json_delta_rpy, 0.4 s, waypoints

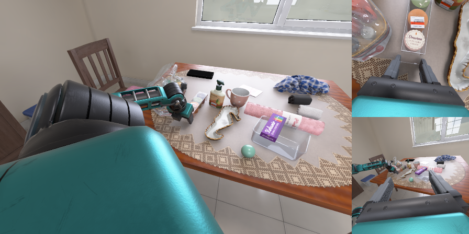R 366 -85 292, 35 93 -7, 94 -35 2, 94. L 355 547 26, 41 28 -87, 56 -83 0, 50. Camera 78 77 471, 34 70 -62, 90 -44 0

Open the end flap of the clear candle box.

{"right": {"position": {"x": 0.1, "y": 0.0, "z": -0.1}}, "left": {"position": {"x": -4.3, "y": -3.3, "z": 7.4}, "rotation": {"roll": -8.7, "pitch": 13.0, "yaw": -0.8}, "grip": 0.51}}
